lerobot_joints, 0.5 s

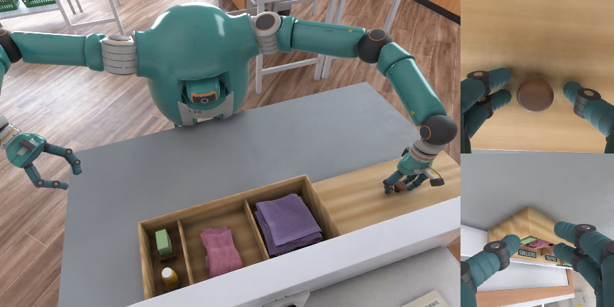R joints 125 130 -107 113 135 -63 -147, 397 -411 185, 34 56 -75, -82 57 6, 31, tips 0 -25 146, 12 24 147, -12 23 147. L joints 95 77 -84 61 -76 76 -83, 578 489 34, 1 -1 -100, 6 -100 1, 50, tips 0 34 145, 12 -33 146, -12 -33 147. Torso joints 411. Base. Camera 934 -76 767, -65 12 -75, 24 97 -5
{"right_j1.pos": 125.1, "right_j2.pos": 129.9, "right_j3.pos": -106.7, "right_j4.pos": 112.6, "right_j5.pos": 135.1, "right_j6.pos": -63.0, "right_j7.pos": -147.3, "right_grip.pos": 25, "right_thumb_x.pos": 0.0, "right_thumb_y.pos": -24.7, "right_thumb_z.pos": 145.6, "right_index_x.pos": 11.5, "right_index_y.pos": 24.0, "right_index_z.pos": 147.1, "right_middle_x.pos": -11.5, "right_middle_y.pos": 23.2, "right_middle_z.pos": 146.5, "left_j1.pos": 95.5, "left_j2.pos": 77.5, "left_j3.pos": -84.4, "left_j4.pos": 61.5, "left_j5.pos": -76.3, "left_j6.pos": 76.4, "left_j7.pos": -82.6, "left_grip.pos": 39, "left_thumb_x.pos": 0.0, "left_thumb_y.pos": 33.9, "left_thumb_z.pos": 145.3, "left_index_x.pos": 11.5, "left_index_y.pos": -32.7, "left_index_z.pos": 146.2, "left_middle_x.pos": -11.5, "left_middle_y.pos": -33.1, "left_middle_z.pos": 146.6, "t1.pos": 411.3, "forward.pos": 0.0, "left.pos": 0.0, "turn_left.pos": 0.0}

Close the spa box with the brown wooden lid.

{"right_j1.pos": 127.2, "right_j2.pos": 133.9, "right_j3.pos": -110.5, "right_j4.pos": 109.7, "right_j5.pos": 140.0, "right_j6.pos": -65.0, "right_j7.pos": -160.7, "right_grip.pos": 25, "right_thumb_x.pos": 0.0, "right_thumb_y.pos": -25.3, "right_thumb_z.pos": 145.5, "right_index_x.pos": 11.5, "right_index_y.pos": 24.1, "right_index_z.pos": 147.0, "right_middle_x.pos": -11.5, "right_middle_y.pos": 23.3, "right_middle_z.pos": 146.5, "left_j1.pos": 95.4, "left_j2.pos": 77.4, "left_j3.pos": -84.5, "left_j4.pos": 61.5, "left_j5.pos": -76.3, "left_j6.pos": 76.3, "left_j7.pos": -82.5, "left_grip.pos": 39, "left_thumb_x.pos": 0.0, "left_thumb_y.pos": 34.5, "left_thumb_z.pos": 145.5, "left_index_x.pos": 11.5, "left_index_y.pos": -33.1, "left_index_z.pos": 145.9, "left_middle_x.pos": -11.5, "left_middle_y.pos": -32.4, "left_middle_z.pos": 146.6, "t1.pos": 411.3, "forward.pos": 0.1, "left.pos": 0.0, "turn_left.pos": 0.0}
